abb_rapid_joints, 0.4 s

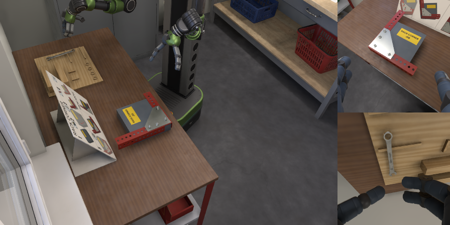R joints 4 10 107 -42 -102 -74, 582 -337 142, 47 -10 -88, 40 91 11, 23, tips 0 -21 129, 12 19 130, -12 20 130. L joints 28 3 134 49 -108 80, 513 338 258, 62 16 -77, 12 -99 -11, 126, tips 0 75 145, 12 -74 147, -12 -74 147. Torso joints 662. Base. Camera 1462 1058 1229, -55 -39 -74, -62 78 4
T_ROB_R: MoveAbsJ [3.9,10.1,107.4,-42.1,-102.1,-73.7], vmax, fine, tool0;
T_ROB_R: g_MoveTo 23.2;
T_ROB_R: Set_thumb [0.0,-20.8,129.4];
T_ROB_R: Set_index [11.5,19.5,130.5];
T_ROB_R: Set_middle [-11.5,19.6,130.3];
T_ROB_L: MoveAbsJ [28.1,3.3,134.0,48.6,-108.1,80.5], vmax, fine, tool0;
T_ROB_L: g_MoveTo 126.1;
T_ROB_L: Set_thumb [0.0,75.2,145.4];
T_ROB_L: Set_index [11.5,-74.1,146.5];
T_ROB_L: Set_middle [-11.5,-74.1,146.5];
Set_torso [662.3];
Set_base [0.0,0.0,0.0];

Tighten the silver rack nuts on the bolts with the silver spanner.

T_ROB_R: MoveAbsJ [2.2,1.9,115.2,-43.4,-97.8,-68.5], vmax, fine, tool0;
T_ROB_R: g_MoveTo 23.1;
T_ROB_R: Set_thumb [0.0,-20.5,129.3];
T_ROB_R: Set_index [11.5,19.6,130.3];
T_ROB_R: Set_middle [-11.5,19.8,130.1];
T_ROB_L: MoveAbsJ [28.0,3.4,133.8,48.5,-108.0,80.4], vmax, fine, tool0;
